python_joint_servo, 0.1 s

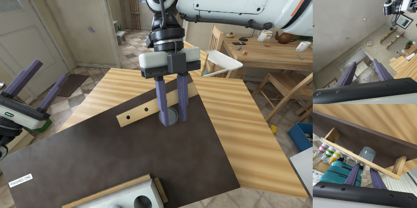R joints 112 13 -97 84 -48 105 -126, 350 -47 1052, -40 -12 -91, 33 -95 -1, 40. L joints 18 93 -55 118 -104 -59 -39, 487 331 1109, 79 -43 43, -16 -83 -54, 66. Torso joints 339. Base. Head 0 46. Camera 149 0 1310, 70 0 -71, 0 -100 0
right.servo_j([1.954, 0.225, -1.688, 1.470, -0.844, 1.836, -2.203])
right.gripper.move(0.040)
left.servo_j([0.323, 1.626, -0.960, 2.056, -1.811, -1.025, -0.673])
left.gripper.move(0.066)
torso.move(0.339)
base.move(0.000, 0.000, 0.000)
head.move(0.002, 0.798)

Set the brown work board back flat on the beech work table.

right.servo_j([1.947, 0.221, -1.693, 1.453, -0.853, 1.842, -2.221])
left.servo_j([0.304, 1.596, -0.959, 2.070, -1.962, -0.975, -0.604])
